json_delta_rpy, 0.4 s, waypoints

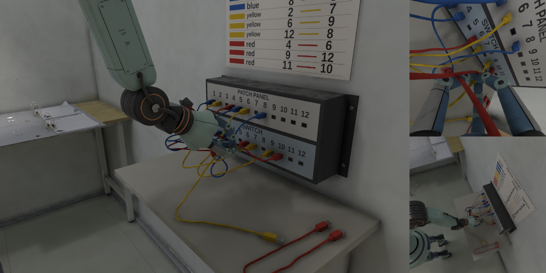R 572 -21 150, 84 -2 -54, 24 -88 42, 4, tips 0 -14 146, 2 1 145, -13 8 146. Base. Camera 126 -531 414, 55 76 -34, 80 -59 -3

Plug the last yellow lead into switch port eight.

{"arm": {"position": {"x": 50.6, "y": -1.0, "z": -24.1}, "rotation": {"roll": -0.4, "pitch": -0.6, "yaw": 0.1}, "grip": 0.00, "thumb": {"thumb_x": 0.0, "thumb_y": 9.6, "thumb_z": -4.5}, "index": {"index_x": -9.0, "index_y": -5.0, "index_z": -6.0}, "middle": {"middle_x": 11.5, "middle_y": -8.0, "middle_z": -6.5}}, "base": {"forward": -0.1, "left": -0.1, "turn_left": 0.0}}
